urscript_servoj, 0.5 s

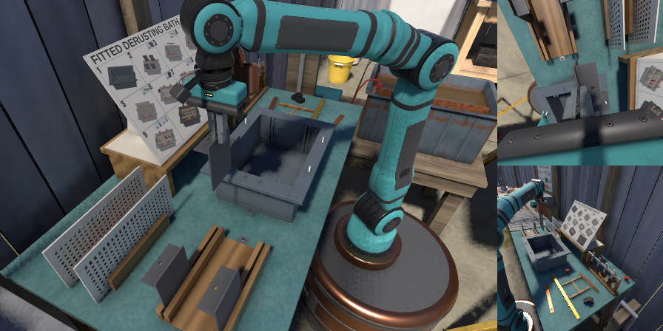R joints -54 2 78 0 100 138, 410 488 269, 0 0 -100, 99 12 0, 4. Base. Camera 84 911 639, 39 -65 -65, -86 -52 0
servoj([-0.9492, 0.0360, 1.3549, 0.0018, 1.7511, 2.4040])
rq_move(246)
set_base([0.000, 0.000, 0.0000])

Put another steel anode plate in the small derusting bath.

servoj([-0.7215, -0.1108, 1.5002, -0.0040, 1.7541, 2.1765])
rq_move(255)
set_base([0.000, 0.000, 0.0001])
